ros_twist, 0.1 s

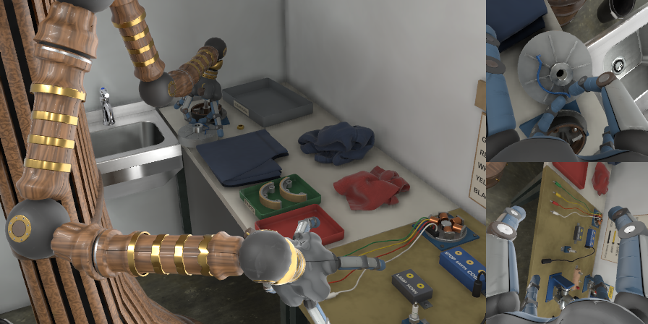R 461 -478 205, 48 55 -68, 88 -31 37, 195, tips 0 -110 179, 109 0 179, 0 109 179, -109 0 179. L 281 627 44, -33 -13 -93, -81 -47 35, 17, tips 0 18 163, 144 0 159, -1 -18 163, -144 0 159. Base. Camera 219 -1336 962, 10 87 -49, 99 -14 -5

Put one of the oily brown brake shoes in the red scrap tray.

right_twist: {linear: {x: 0.000, y: 0.000, z: 0.000}, angular: {x: 0.00, y: 0.00, z: 0.00}}
right_gripper: {position: 0.195}
right_thumb: {thumb_x: 0.000, thumb_y: 0.000, thumb_z: 0.000}
right_index: {index_x: 0.000, index_y: 0.000, index_z: 0.000}
right_middle: {middle_x: 0.000, middle_y: 0.000, middle_z: 0.000}
right_ring: {ring_x: 0.000, ring_y: 0.000, ring_z: 0.000}
left_twist: {linear: {x: 0.001, y: 0.004, z: 0.035}, angular: {x: 0.00, y: 0.00, z: 0.00}}
left_gripper: {position: 0.017}
left_thumb: {thumb_x: 0.000, thumb_y: 0.000, thumb_z: 0.000}
left_index: {index_x: 0.000, index_y: 0.000, index_z: 0.000}
left_middle: {middle_x: 0.000, middle_y: 0.000, middle_z: 0.000}
left_ring: {ring_x: 0.000, ring_y: 0.000, ring_z: 0.000}
cmd_vel: {linear: {x: 0.000, y: 0.000}, angular: {z: 0.00}}
